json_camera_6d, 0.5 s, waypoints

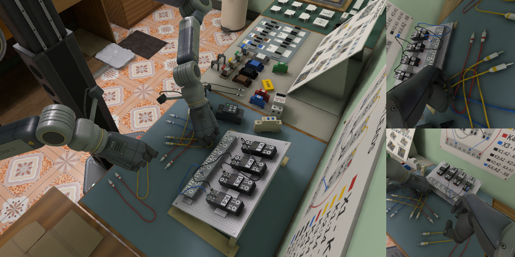R -137 66 710, 17 28 94, 94 25 -24, 10, tips 18 30 106, 18 65 108, 6 44 74, -10 41 66, -22 39 60. L 45 41 884, 29 54 79, -16 -79 60, 0, tips 18 -41 106, 19 -52 107, 7 -43 68, -10 -40 60, -21 -40 55. Base. Camera 734, -5 -59 -80
{"right": {"position": [-0.137, 0.066, 0.710], "rotation": [0.305, -0.926, 0.222, 0.937, 0.251, -0.242], "gripper": 0.010, "thumb": [0.018, 0.030, 0.106], "index": [0.018, 0.065, 0.108], "middle": [0.006, 0.044, 0.074], "ring": [-0.010, 0.041, 0.066], "little": [-0.022, 0.039, 0.060]}, "left": {"position": [0.045, 0.041, 0.884], "rotation": [-0.944, 0.297, 0.142, -0.157, -0.785, 0.599], "gripper": 0.000, "thumb": [0.018, -0.041, 0.106], "index": [0.019, -0.052, 0.107], "middle": [0.007, -0.043, 0.068], "ring": [-0.010, -0.040, 0.060], "little": [-0.021, -0.040, 0.055]}, "base": [0.000, 0.000, 0.000]}

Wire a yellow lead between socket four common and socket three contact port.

{"right": {"position": [-0.136, 0.067, 0.711], "rotation": [0.305, -0.926, 0.222, 0.937, 0.251, -0.242], "gripper": 0.009, "thumb": [0.018, 0.029, 0.106], "index": [0.018, 0.064, 0.108], "middle": [0.006, 0.044, 0.074], "ring": [-0.010, 0.041, 0.066], "little": [-0.021, 0.039, 0.058]}, "left": {"position": [0.044, 0.026, 0.864], "rotation": [-0.944, 0.296, 0.143, -0.158, -0.789, 0.594], "gripper": 0.000, "thumb": [0.018, -0.043, 0.105], "index": [0.020, -0.050, 0.107], "middle": [0.007, -0.044, 0.065], "ring": [-0.010, -0.041, 0.058], "little": [-0.021, -0.040, 0.053]}, "base": [0.000, 0.000, 0.000]}
